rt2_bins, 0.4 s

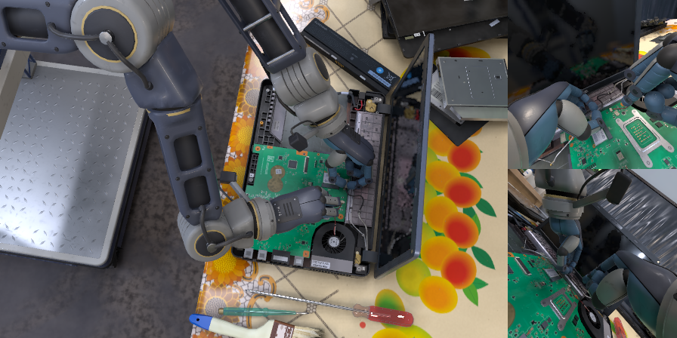R 848 -215 61, 59 29 -76, 71 26 65, 0, tips 17 37 67, 14 40 105, 5 37 62, -8 34 56. L 879 -172 26, 0 -56 -83, -100 1 0, 0, tips 15 -30 90, 16 -43 92, 6 -37 57, -8 -35 50. Camera 790 -483 936, -8 33 -94, 99 16 -2

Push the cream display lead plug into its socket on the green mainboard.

0 135 131 121 117 132 144 255 128 128 128 128 128 128 128 128 128 128 128 128 128 128 128 128 128 128 253 128 128 128 128 128 128 128 128 128 128 128 128
